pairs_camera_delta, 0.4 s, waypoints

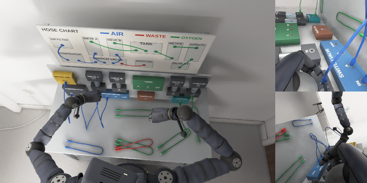R 100 137 1117, -10 1 100, -97 21 -10, 20, tips 15 23 124, 15 71 125, 6 44 74, -10 40 66, -21 39 59. L -263 13 1343, 7 -38 92, -100 -7 4, 1, tips 16 -35 124, 16 -57 125, 7 -45 62, -10 -43 56, -22 -42 51. Base. Camera 1442, -1 -42 -91

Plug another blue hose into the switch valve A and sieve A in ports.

R: position x=+0 y=+0 z=+0 grip=-1 thumb thumb_x=+0 thumb_y=+0 thumb_z=+0 index index_x=+0 index_y=-1 index_z=+0 middle middle_x=+0 middle_y=+0 middle_z=+0 ring ring_x=+0 ring_y=+0 ring_z=+0 little little_x=+0 little_y=+0 little_z=+0 | L: position x=-1 y=-11 z=+7 rotation rx=+1.5 ry=+0.0 rz=+0.1 grip=-1 thumb thumb_x=+4 thumb_y=-29 thumb_z=-13 index index_x=+6 index_y=+29 index_z=-15 middle middle_x=+0 middle_y=+0 middle_z=+0 ring ring_x=+0 ring_y=+0 ring_z=+0 little little_x=+0 little_y=+0 little_z=+0 | base forward=+0 left=+0 turn_left=+0.0
